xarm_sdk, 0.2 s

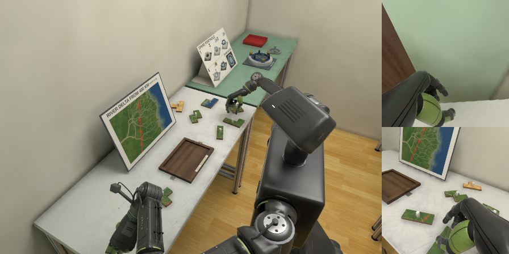R 317 -595 87, -2 49 -87, 100 9 2, 16, tips 15 25 124, 15 68 125, 6 43 74, -10 40 66, -21 39 59. L 512 307 122, 49 6 -87, 13 -99 1, 16, tips 15 -25 125, 15 -68 126, 6 -43 75, -10 -40 66, -21 -39 59. Base. Camera 120 633 983, 26 -73 -64, -94 -34 0
right.set_servo_cartesian([316.6, -594.5, 87.2, 178.6, -29.2, 95.9])
right.set_gripper_position(141)
right.move_thumb(14.8, 24.8, 124.1)
right.move_index(15.3, 68.1, 125.1)
right.move_middle(5.9, 43.2, 74.2)
right.move_ring(-10.3, 39.9, 65.8)
right.move_little(-21.1, 39.4, 59.4)
left.set_servo_cartesian([511.7, 307.3, 121.9, 179.5, -29.9, 7.5])
left.set_gripper_position(138)
left.move_thumb(15.3, -25.3, 124.7)
left.move_index(15.5, -68.4, 125.7)
left.move_middle(6.3, -43.4, 74.7)
left.move_ring(-9.7, -40.0, 65.7)
left.move_little(-21.2, -39.0, 59.3)
base.move(0.0, 0.0, 0.0)

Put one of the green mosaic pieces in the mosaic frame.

right.set_servo_cartesian([325.7, -595.3, 79.0, 178.2, -28.9, 95.8])
right.set_gripper_position(140)
right.move_thumb(14.7, 24.8, 124.2)
right.move_index(15.1, 68.4, 125.1)
right.move_middle(5.8, 43.1, 74.2)
right.move_ring(-10.4, 39.9, 65.6)
right.move_little(-21.4, 39.5, 59.2)
left.set_servo_cartesian([511.5, 307.3, 122.0, 179.4, -29.9, 7.5])
left.set_gripper_position(136)
left.move_thumb(15.3, -25.7, 124.7)
left.move_index(15.4, -68.5, 125.8)
left.move_middle(6.2, -43.3, 74.7)
left.move_ring(-9.8, -40.0, 65.5)
left.move_little(-21.0, -39.1, 59.3)
base.move(-0.1, 0.0, 0.0)
